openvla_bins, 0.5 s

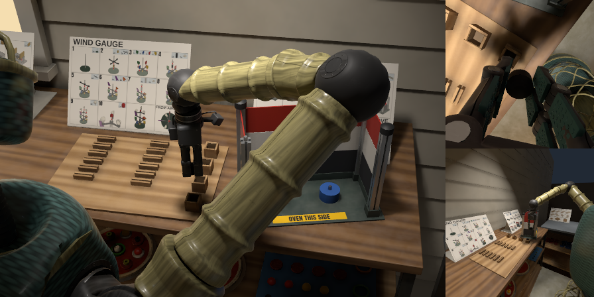R -77 43 1373, 3 79 61, 6 61 -79, 29. Base. Camera 1040, -3 -79 -61

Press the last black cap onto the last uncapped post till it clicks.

176 72 69 128 128 128 45 128 128 128
